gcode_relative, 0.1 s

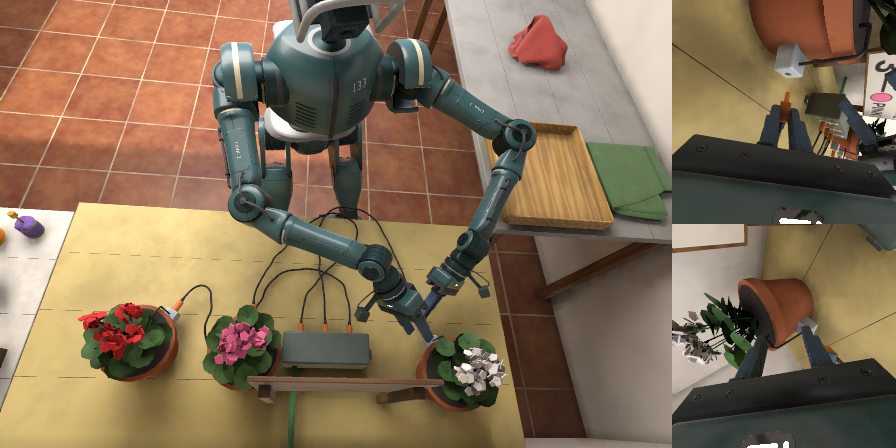R 667 118 136, 64 47 -61, -49 -36 -79, 48. L 611 177 57, 55 -58 -60, 7 -68 73, 13. Base. Camera 778 -195 966, -43 19 -88, 18 98 12

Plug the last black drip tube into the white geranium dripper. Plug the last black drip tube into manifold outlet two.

T1 G91 G1 X0.5 Y0.2 Z-0.7
T2 G91 G1 X0.0 Y0.0 Z0.0 A0.0 B0.0 C0.0 S0.0
